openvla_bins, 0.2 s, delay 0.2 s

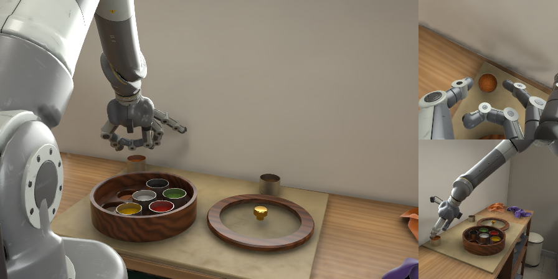R -197 10 1189, -4 63 78, 100 -4 9, 60, tips 0 -43 176, 30 126 155, 0 41 178, -30 -25 119. Base. Camera 498, 3 -95 -33

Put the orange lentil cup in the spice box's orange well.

128 139 133 128 128 128 101 128 128 128 128 128 128 128 128 128 128 128 128 128 128 128
